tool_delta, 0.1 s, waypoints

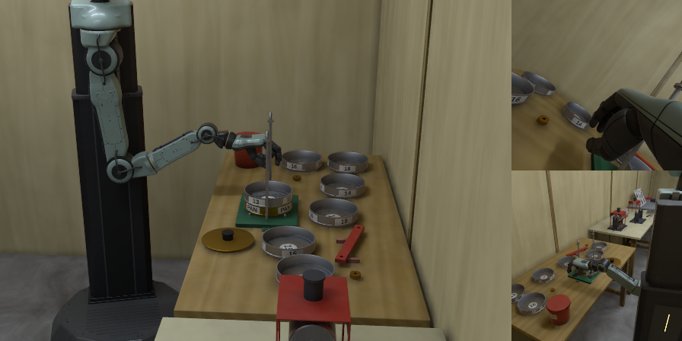R 62 875 2418, 57 82 -4, 82 -58 -6, 20, tips 19 37 149, 31 75 150, 9 76 150, -13 49 80. Base. Camera 985, 0 35 94, 100 0 0

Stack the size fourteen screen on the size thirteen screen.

R513559546504501500501t500500500i500500499m500500499r500500500 B500500500
